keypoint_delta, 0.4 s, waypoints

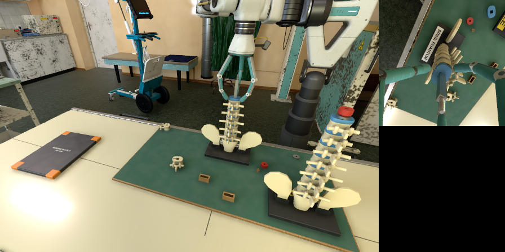R 162 255 625, -2 100 -1, -37 -1 -93, 46, tips 0 -29 199, 25 15 199, -26 15 200. Base. Camera 1253, 0 52 86, 100 1 0

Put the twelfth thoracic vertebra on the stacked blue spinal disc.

R425496508517500486483500517t500501500i499500500m501500500 B500500500
